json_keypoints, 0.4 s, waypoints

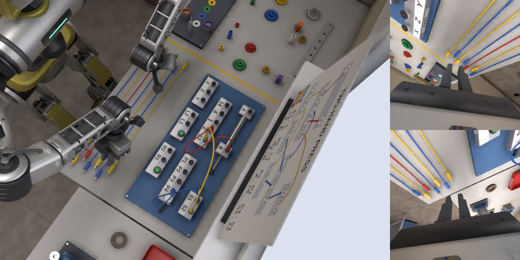R 366 -195 115, 2 -43 -90, 97 -21 12, 16. L 342 174 99, 5 50 -87, -90 -35 -26, 15. Base. Camera 649 -335 1163, -10 32 -94, 86 50 8
{"right": {"points": [363.6, -143.8, 223.2, 348.3, -191.3, 112.7, 382.8, -198.6, 116.8]}, "left": {"points": [335.1, 114.6, 203.3, 326.0, 168.2, 95.0, 357.2, 180.3, 103.9]}, "base": [0.0, 0.0, 0.000]}

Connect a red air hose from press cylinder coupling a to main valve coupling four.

{"right": {"points": [294.3, -111.4, 163.4, 273.3, -194.4, 77.4, 308.7, -196.8, 78.4]}, "left": {"points": [291.3, 143.3, 157.5, 274.3, 228.4, 72.9, 308.8, 230.6, 75.3]}, "base": [-0.1, 0.0, 0.000]}
